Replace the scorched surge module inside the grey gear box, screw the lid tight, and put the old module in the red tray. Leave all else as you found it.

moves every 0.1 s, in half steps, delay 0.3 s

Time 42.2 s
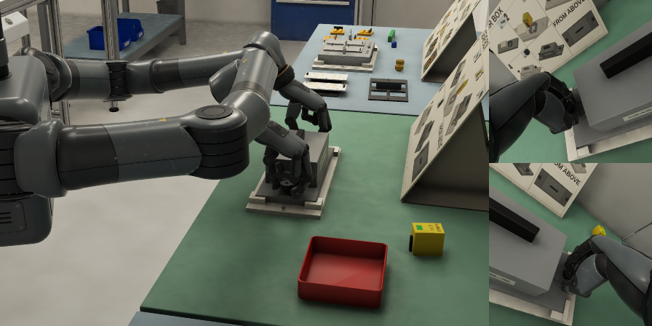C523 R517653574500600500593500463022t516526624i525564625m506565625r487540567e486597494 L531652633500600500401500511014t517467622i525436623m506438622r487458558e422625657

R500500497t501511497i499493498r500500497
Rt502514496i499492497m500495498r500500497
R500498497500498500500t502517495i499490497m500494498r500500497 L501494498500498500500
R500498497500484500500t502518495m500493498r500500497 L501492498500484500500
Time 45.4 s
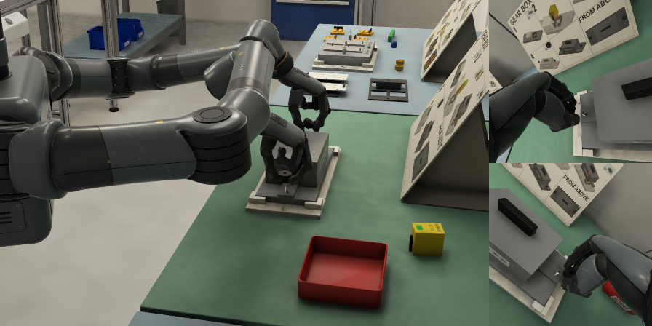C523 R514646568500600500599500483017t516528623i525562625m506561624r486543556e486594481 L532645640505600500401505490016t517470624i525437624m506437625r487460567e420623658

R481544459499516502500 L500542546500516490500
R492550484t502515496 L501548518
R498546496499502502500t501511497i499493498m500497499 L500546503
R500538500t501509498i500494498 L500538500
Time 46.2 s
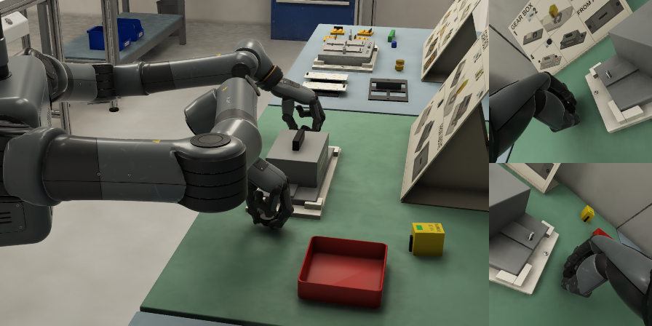C523 R507660552500600501593500463017t516528623i525562624m506561624r486543556e485600473 L533659657517598498402517511015t517469624i525437625m506437625r487460567e412628659

Lt500502500i500499500m500499500
Rt501507499i500496499m500497499 Lt501508500i501494500m500493500
Rt500499500i500501500m500501500 Lt501516500i501488500m500486499
R500506500 L502502501t501518500m500489500
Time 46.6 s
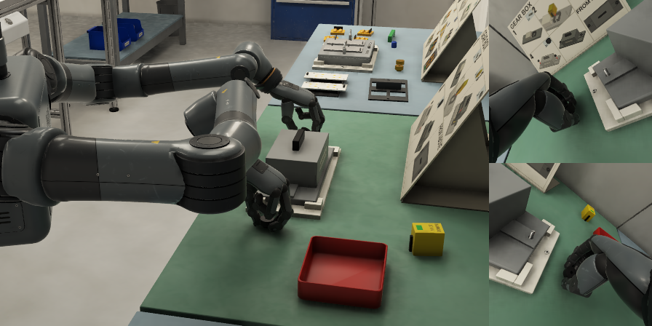C523 R507660552500600501593500463016t516529623i525562624m506561624r486543556e485600473 L532659657517598498402517511016t516469623i525436625m506436625r487460567e412628659

Rt500498500i500502500m500502500 Lt500517500m500494500
Rt500497500i500503500m500502500 Lt500513499
Rt500495500i500505500m500504500 L500504500t499510500
R500488500t500487500i501514500m500513500r500498504 L500488500t499507500
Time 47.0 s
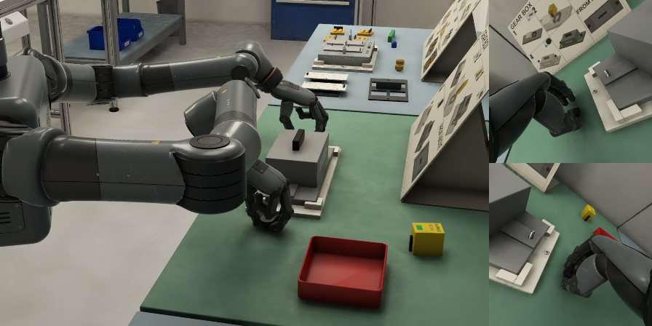C523 R507660552500600501593500463019t516528623i525563624m506563624r486543556e485600473 L533658657517598498402517511040t518481623i526425625m506424625r487460567e412628659

R500460500t501479501i502522500m500521500r500499505 L501462498t499504501
R501432498500498500500t501479500i502521500m500521500r500500507 L501432486501502506500t500496501
R505418497498494499500t500482500i502517500m500518500r500499506e495452491 L500414467503506512500t500492501
R509418495498492499500t500491500r500499505e492444491 L499412446504508518500
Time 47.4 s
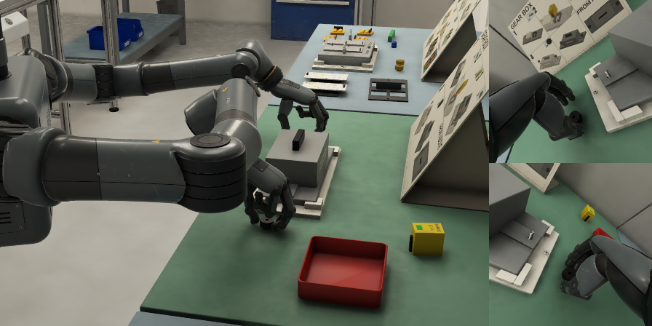C523 R507657553500600500593500463043t516517623i526576624m506575624r487541559e485598473 L533655657517599498402517511049t517490623i526425625m506424625r487460567e413627660

R511430496500490500500r500499503 L499420428503510522500t500495500
R508456499 L494448408501510518500
R506482499r500500501 L486478395501508508500
R500496500 L480500390500506503500e505504497
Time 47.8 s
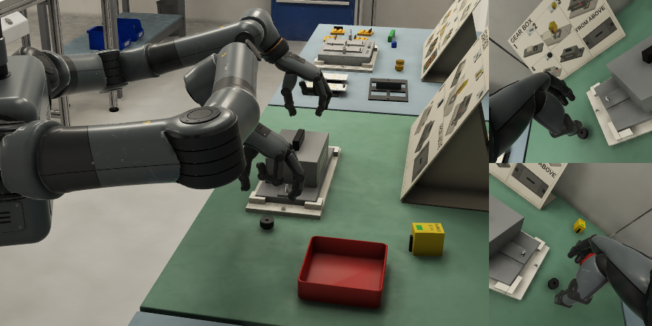C523 R508640552501600500595500469076t517500623i528593624m506592624r487540566e483588470 L532637646504600500401504517041t517483624i526425625m506424625r487460567e422618659

L478504389499506502500
L479506394
L481506401500504500500
L487514423500504500500
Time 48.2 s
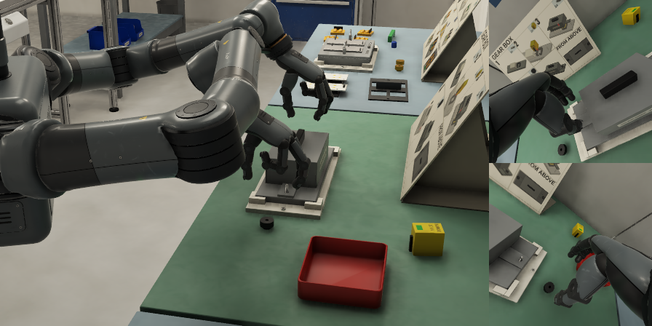C523 R509637552500600500595500469076t517500623i528593624m506593624r487540566e483587470 L528635622500600500402500522040t517482624i526425625m506424625r487460567e425618657

L491526447
L494522472
L496510489498502499500
hold
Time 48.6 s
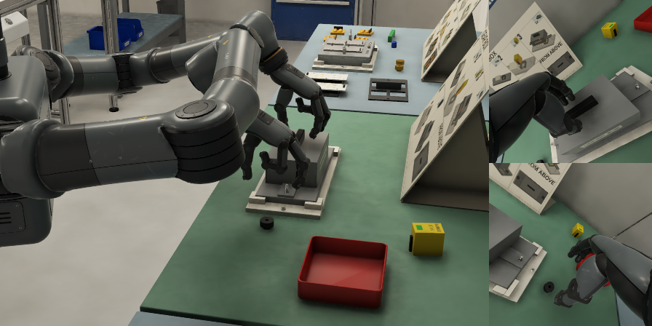C523 R509637552500600500595500469076t517500623i528593624m506593624r487540566e483587470 L525638605500600501403500524040t517482624i526425625m506424625r487460567e428622655

hold
Li500501500m500501500
Lt500494500i499506500m500507500
Lt500488500i499512500m500512500
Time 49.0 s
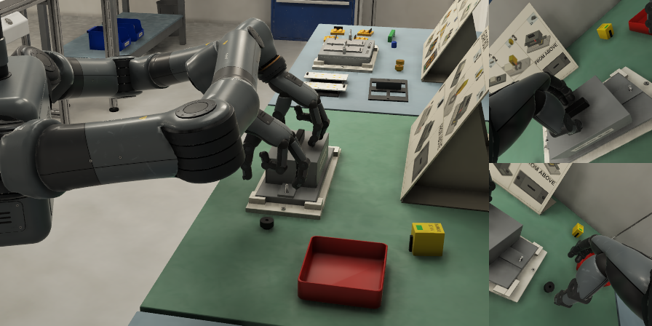C523 R509637552500600500595500469076t517500623i528593624m506593624r487540566e483587470 L524639604501600500403501525040t517482624i526425625m506424625r487460567e428622654

R500500500 Li499512500m500512500
Lt500489500i499512500m500512500
Lt500492500i499505500m500505500
Lt500497500i500505500m500505500
Lt500499499i500503499m500502499
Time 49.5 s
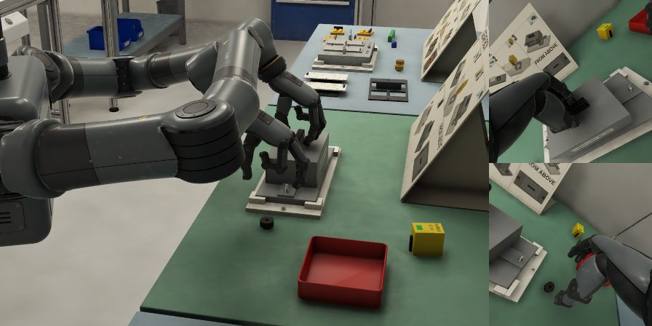C523 R509637552500600500595500469076t517500623i528593624m506593624r487540566e483587470 L524639604501600500403501525016t517470624i525438625m506438625r487460567e428622655

Lt502483493i499510496m500510495r500500498
L500500500t504470486i499516493m500516492r500500497
L500498500t504468485i499516493m500516492
L500484500t505467484i499517493m500516492r500500497
L500464500t505468485r500500497
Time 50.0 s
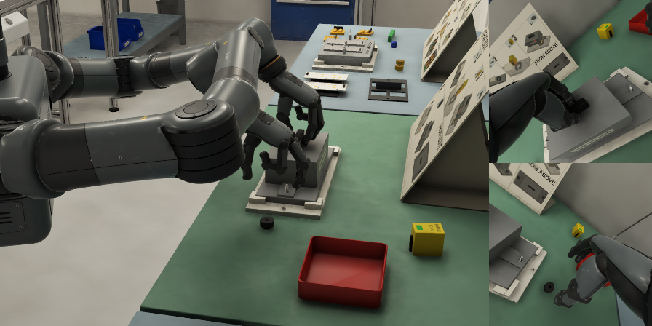C523 R509638552500600500595500469076t517500623i528593624m506593624r487540566e483587470 L524639604500600500403500525009t517467623i525441624m506441624r487460566e428622654

L500446500500500500500t504469486i499516493m500515492
L498436499t504472488i499515494r500500497
L503434510t504474489i499514494m500513493
L506438525t503477491i499513495m500512494r500500497
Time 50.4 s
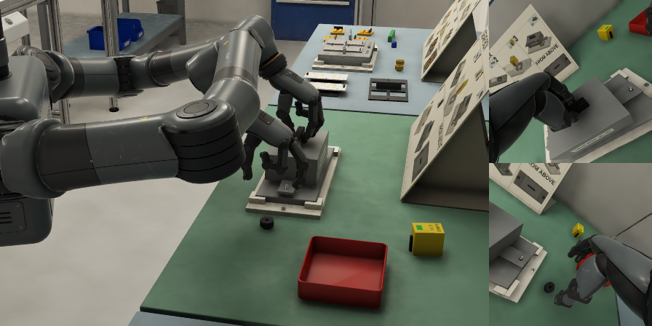C523 R509638552500600500595500469076t517500623i528593624m506593624r487540566e483587470 L525635604500600500403500525007t517466623i525441624m506441624r487460562e429620654

L512458553t503478492i499512496m500511495r500499498
L518482583t503479492r500499498
R505500522500498500500 L523498600t503480492i499511496m500510495
R514502550500496500500 L523502603t503481493r500499499
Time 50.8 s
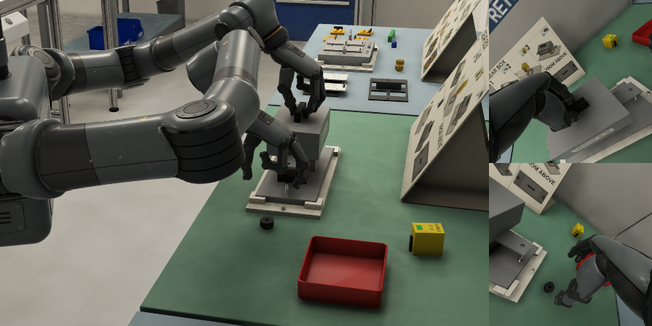C523 R509638552500600500595500469076t517500623i528593624m506593624r487540566e483587470 L526622608500600500403500525008t517466623i525441624m506441624r487460559e431615654

R520504572500496500500 L525502601i499511496
R525504584500496500500 L525500601r500499499
R527504588500496500500 L523498600
R525506588501496498500 L523500600
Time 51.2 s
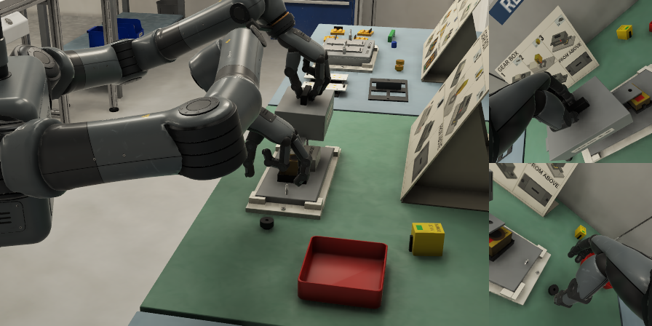C523 R512638561500600500596500471076t517500623i528593624m506593624r487540566e484587479 L532622632500600500403500525008t517466623i525441625m506441624r487458557e429613656

R522504581501496498500 L520500590t502479492r500499500
R521502573501496498500 L518500578
R519502563501496498500 L513496548
R515502552501496498500 L505494517
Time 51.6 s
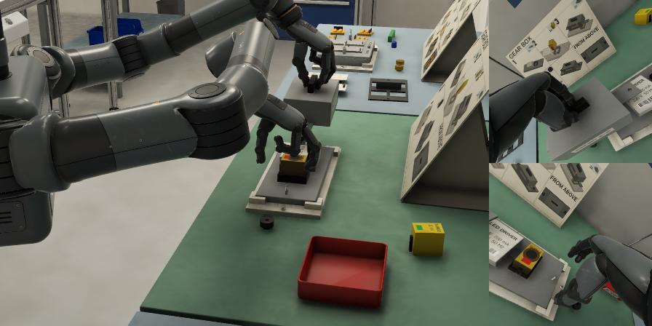C523 R517639578500600499597500474076t517500623i528593624m506593624r487540566e484588498 L537623652500600499403500525008t517466623i525441625m506441624r487458556e433610654

R508500532
R503498510
hold
hold
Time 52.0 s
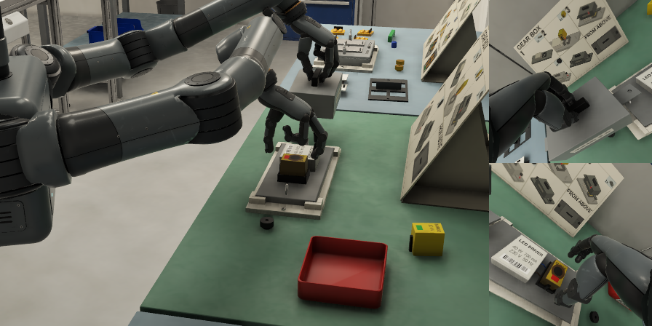C523 R521640592499600499597500476076t517500623i528593624m506593624r487540566e481589510 L539623661500600499403500525008t517466623i525441625m506441624r486457557e435609653

hold
hold
R497498500
R497496500 L496494499
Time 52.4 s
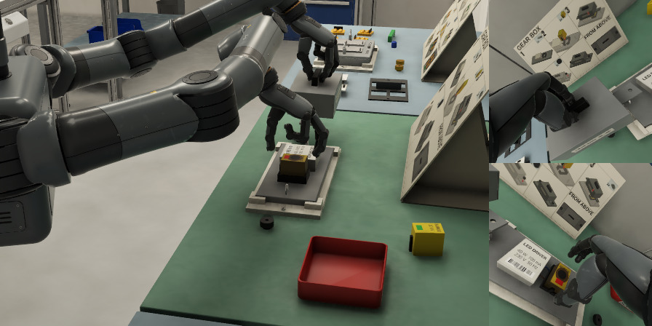C523 R521640592500600500597500476076t517500623i528593624m506593624r487540566e481589509 L539623661500600500403500525008t517466623i525441625m506441624r486457557e435609653

hold
L498494499
hold
hold
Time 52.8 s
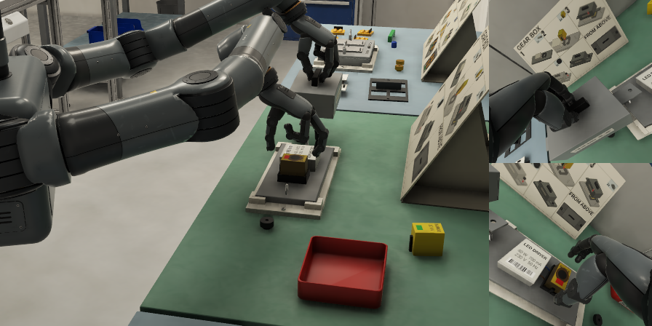C523 R521640592500600500597500476076t517500623i528593624m506593624r487540566e481589510 L539623661500600500403500525008t517466623i525441625m506441624r486457557e435609653

R501522498t500505500i500495500m500496500
R503540500t500511500i499489500m500490500
R500536500t500513500i499487500m500488500 Li499512495
R500522500t500512500i499487500m500488500
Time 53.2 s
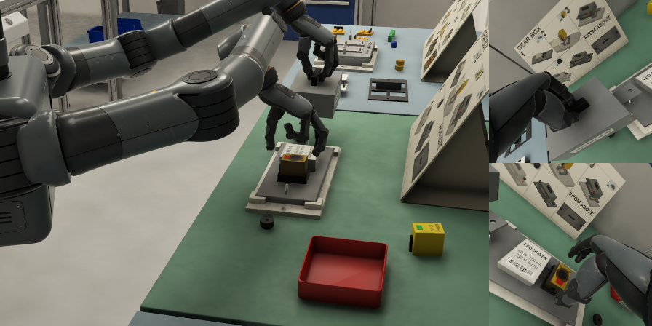C523 R521642592500600500597500477075t517501623i528592624m506592624r487540566e481590510 L539623661500600500403500525008t517466623i525441625m506441624r486457557e435609653

R498510499t500511500i499490500m500489500
Rt500509500i500495500m500496500r500500499
Rt502524496i499489499m500491498r500500497
Rt504540488i499481496m500484495 Lt503478491i499513495m500511495
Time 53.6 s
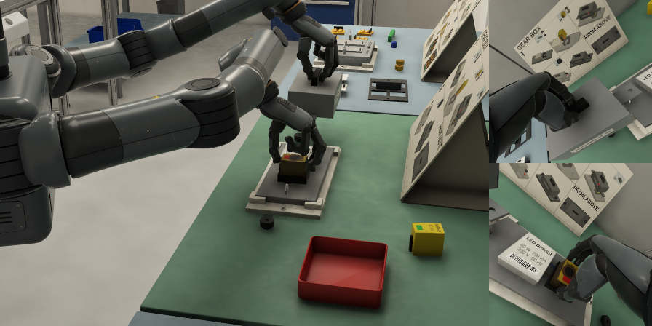C523 R522648593500600500597500476047t517514623i526578625m506578624r487540566e482592510 L539623661500600500403500525008t517466623i525441624m506441624r486457557e435609653

Rt504543485i498478495m500481494r500500497
R500496497t505545483i498474493m500477492r500500497
R501474498
R501452496t505541485i498475494m500478493r500500497
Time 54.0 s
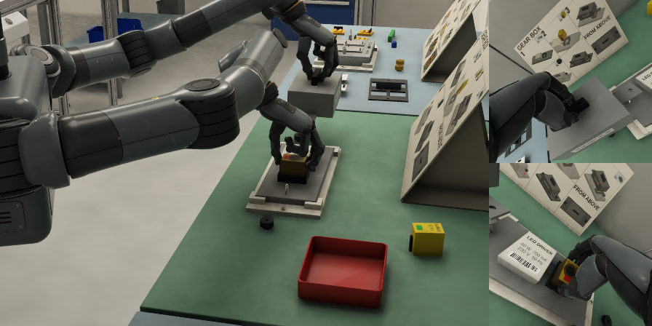C523 R522647593500600500597500477044t517517623i526577625m506577624r487541564e482592510 L539623661500600500403500525008t517466623i525441624m506441624r486457557e435609653

R501442486t504536489i498479496m500482495r500500497
R504448470500502500500t503530492i499483497m500485496
R508470438t503525494i499485497m500487497r500501497e514494440
R514492409t502521496i499488498m500489498
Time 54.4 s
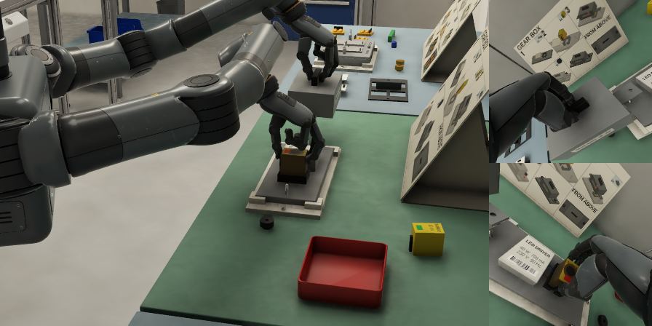C523 R522641592500600500597500476043t516517624i526577625m506577624r487541560e482588509 L539623661500600500403500525008t517466623i525441624m506441624r486457557e435609653

R519504392500502500500t502518497i499489498m500491498
R519506385t502518497r500501499
R517506386500502500500t503521496i499488498m500490497
R516506386t504529493i499485497m500487496
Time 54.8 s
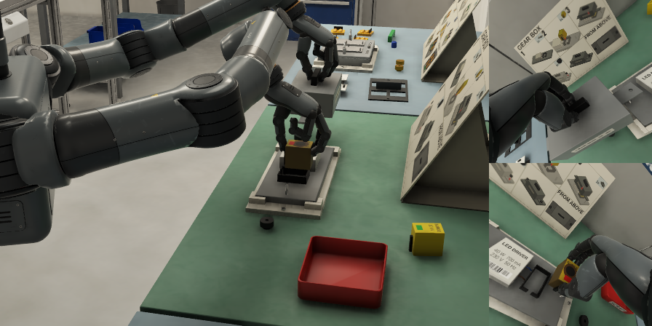C523 R524636577500600500597500475044t516516624i526577625m506577625r487541557e485587491 L539623661500600500403500525008t517466623i525441624m506441624r486457557e435609653

R518508387499502502500t504535490i499482496m500484495r500501500
R518508387t504537489i498480496m500483495
R518506387499502502500t504537489
R518506387
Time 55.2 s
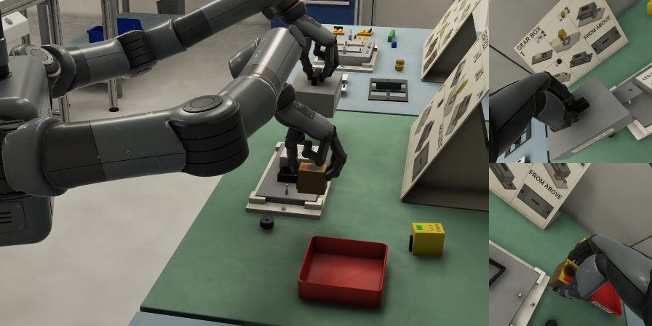C523 R529638552501600500597499474044t517516624i526576625m506577624r486542557e482588468 L539623661500600500403500525008t517466623i525441624m506441624r486457557e435609653

R517506388500502500500t504535490i498481496m500484495
R516506390500504500500t504532492i499483496m500485496
R514504402t503529493i499484497m500487497
R512504420t503526494i499485497m500488497
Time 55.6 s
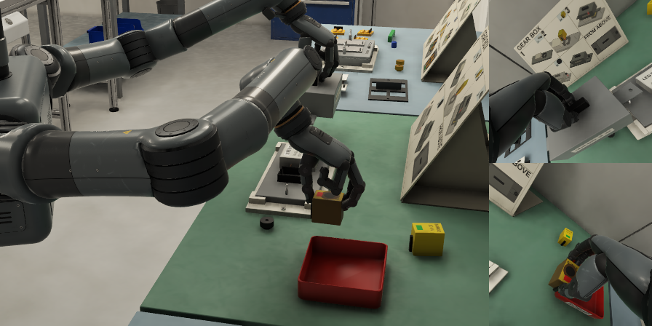C523 R533640527500600500596500473044t517516624i526576625m506577624r486543557e473588448 L539623661500600500403500525008t517466623i525441624m506441624r486457557e435609653

R508502455t503525494i499486497
R501498486t503524495i499487497m500489497
hold
Rt503526494i499486497m500488497
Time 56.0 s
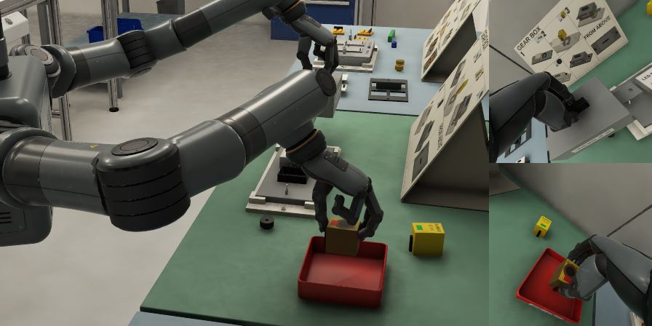C523 R536641507500600500596500472044t517516624i526576625m506577624r486543557e465587437 L539623661500600500403500525008t517466623i525441624m506441624r486457557e435609653

R499502502t503530493i499484497m500486496
R498520499t503532492i499483497m500485496
R498536499t504533491i499482496
R500540500
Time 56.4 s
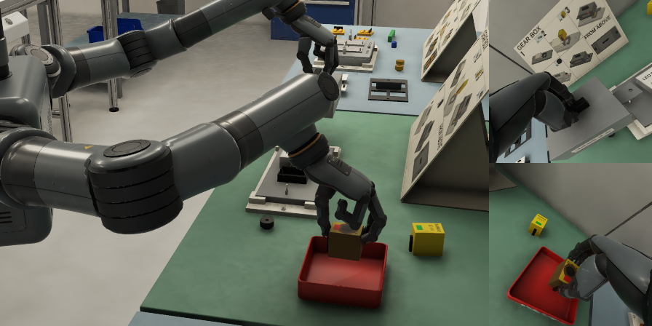C523 R536641507500600500596500472044t517516623i526577625m506577624r486543557e465587437 L539623661500600500403500525008t517466623i525441624m506441624r486457557e435609653

R500536500
R498530499
R497522500
R497512500t503531492i499483497
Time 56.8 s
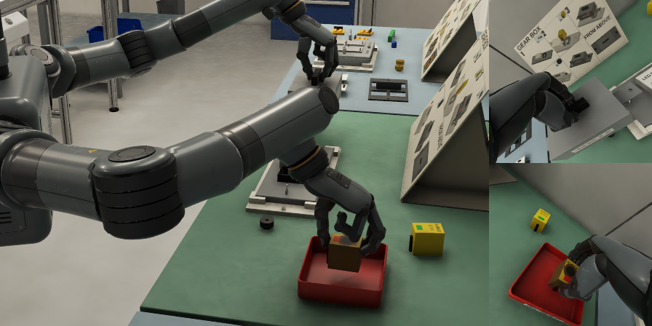C523 R536649507500600500596500472044t517516623i526576625m506577624r486543557e466590437 L539623661500600500403500525008t517466623i525441624m506441624r486457557e435609653

hold
hold
R498502499t502523495i499488498m500489497
Rt501508499i500496499m500496499
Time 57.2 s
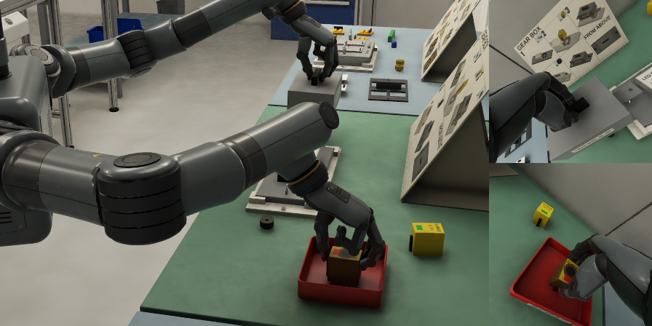C523 R536653507500600500596500472044t517516623i526577625m506577624r486543557e466591437 L539623661500600500403500525008t517466623i525441624m506441624r486457557e435609653

R498500499t500499500i500501500m500501500
Rt500499500i500501500m500501500
Rt500499500i500502500m500502500
R498496499t500498500i500502500m500502500
R498476499t500494500i501506500m500506500r500499501
R504454501t500489500i501510500m500510500r500499505
R524454514500496500500t500487500i501513500m500513500
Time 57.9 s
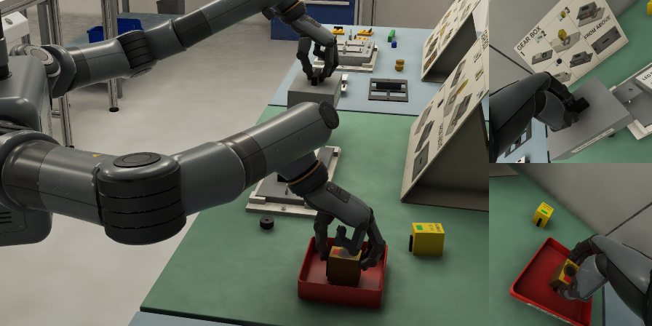C523 R536652507500600500596500472049t517514623i526579625m506579624r486543557e466591437 L539623661500600500403500525008t517466623i525441624m506441624r486457557e435609653

R550464530500490500500t500491500i501509500m500509500r500499505
R572482541500488500500t500496500r500499505
R584496549501486498500
R587502551501484498500r500499504
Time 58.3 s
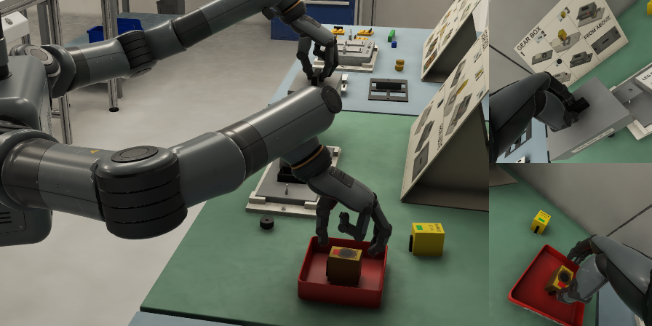C523 R540644509500600500597500474072t517502624i528591625m506591625r487542561e469590441 L539623661500600500403500525008t517466623i525441624m506441624r486457557e435609653

R586502550501484498500
R579502545500486497500
R570502540500488497500
R558508533501490498500
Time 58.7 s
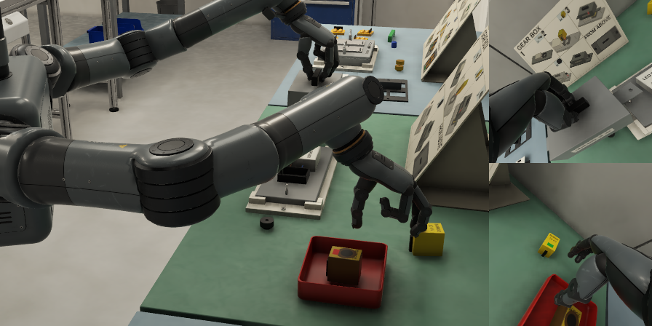C523 R559643520499600500599501485076t516500624i528593625m506593625r487541566e479593456 L539623661500600500403500525008t517466623i525441624m506441624r486457557e435609653

R543514524502492497500
R521510512501496496500
R506502502
hold
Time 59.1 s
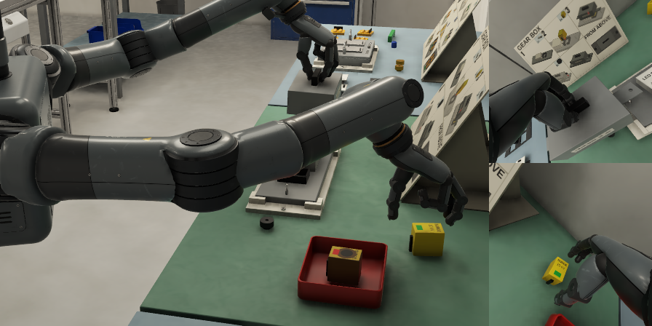C523 R573645528499600500600501493076t516500624i528593625m506593625r487540567e484596469 L539623661500600500403500525008t517466623i525441624m506441624r486457557e435609653

hold
hold
hold
R501520498t500506500i500495500m500494500
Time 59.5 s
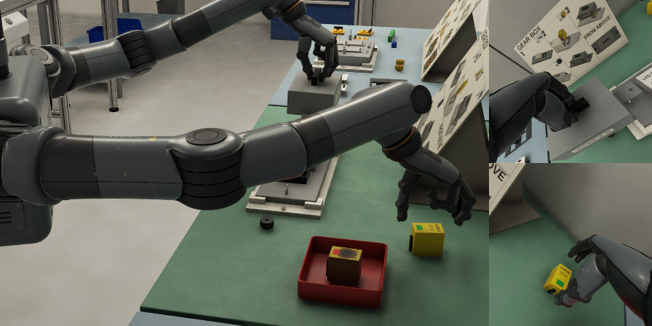C523 R575646529500600500600500494076t516500624i528593625m506593625r487540567e484597470 L539623661500600500403500525008t517466623i525441624m506441624r486457557e435609653

R501540498500498500500t500511500i499489500m500489500
R498536499t500512500i499489500m500488500
R498522499t500511500i499489500m500488500
R498508499t500510500i499489500m500490500
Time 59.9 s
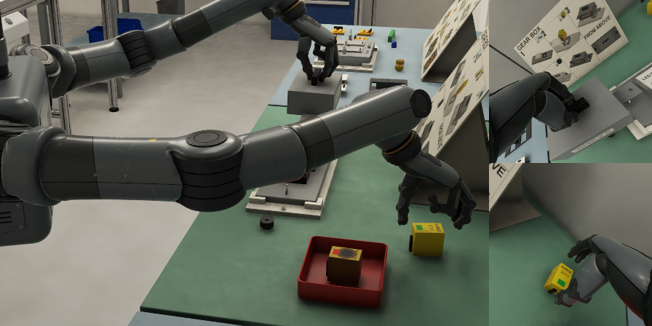C523 R575650529500600500600500495067t517505624i527588625m506588625r487540567e484599470 L539623661500600500403500525008t517466623i525441624m506441624r486457557e435609653

Rt500504500i500495500m500495500
Rt500498500i500499500m500499500
Rt501516498i500493499m500493498r500500498
Rt503534492i499484497m500484495r500500497
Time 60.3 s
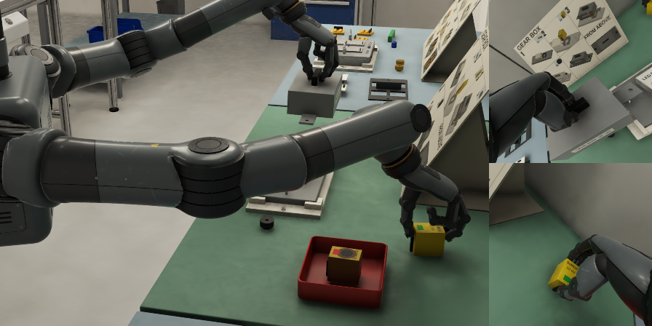C523 R575653529500600500600500495048t516513624i526577625m506577625r487540567e484600470 L539623661500600500403500525008t517466623i525441624m506441624r486457557e435609653

R498496499t505546484i498478494m500478492
R498478499t505544485i498478494r500500497
R499456502t505544484i498475494m500475492r500500497
R495436503t505541486i498477494m500477492
R488428508t505537489i498480496m500480494r500500497
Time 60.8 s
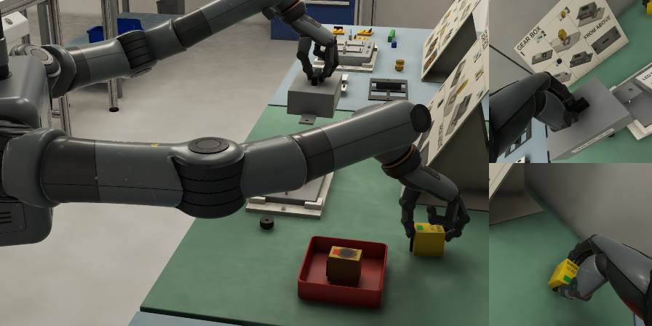C523 R575653529500600500600500495043t516516623i526576625m506576624r487540564e484599470 L539623661500600500403500525008t517466623i525441624m506441624r486457557e435609653

R467442535502504501500t504530492i499483497m500483495
R446466562505506504500t503524495i499487498m500486497r500500497
R435484576505506504500t502519496i499489498m500489497r500501497
R430494579505508504500t502516498i499491499m500490498
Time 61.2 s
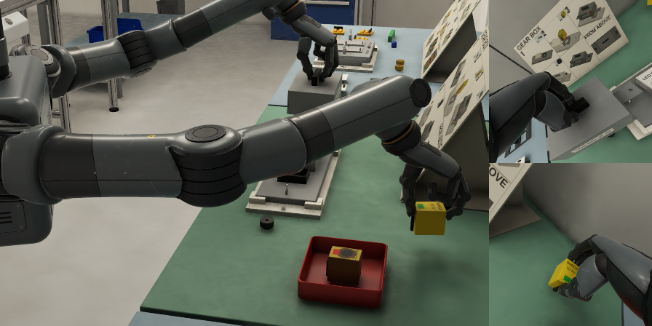C523 R574640531500600500600500495044t516516624i526576625m506576625r487540561e484593470 L539623661500600500403500525008t517466623i525441624m506441624r486457557e435609653

R430496579505508504500t502514498i499492499m500491498
R430496579505506504500t502519497i499490498m500490497r500501499
R430496579505506504500t503527494i499487497m500487496
R430498579503508505500t503531493i499485497m500485496r500501499
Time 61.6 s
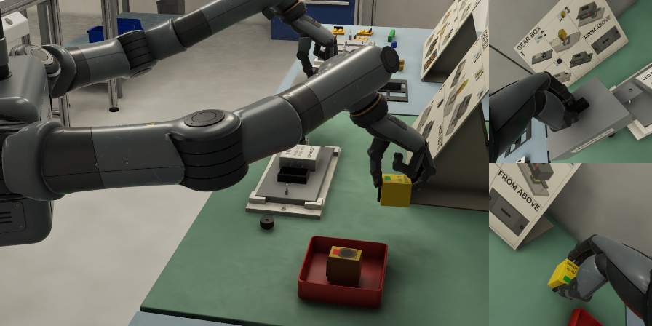C523 R559637548498600504599503489045t516514624i526576625m506576625r487541557e485591475 L539623661500600500403500525008t517466623i525441624m506441624r486457557e435609653

R430498579503508505500t503534491i499484497m500484495
R430498579505506504500t503535491m500483495
R431496578505506504500t503534491
R433498575503506502500t503532492m500484495
